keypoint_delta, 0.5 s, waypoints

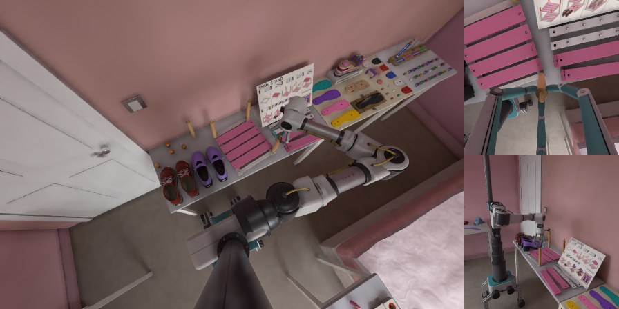R 267 941 460, 0 100 0, 96 0 -28, 21, tips 0 -16 198, 15 8 198, -15 8 199. Base. Camera 1145, 0 93 36, 100 0 0

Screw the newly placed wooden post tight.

R500500500493499489509499510t500497500i502502500m497502500 B500500500
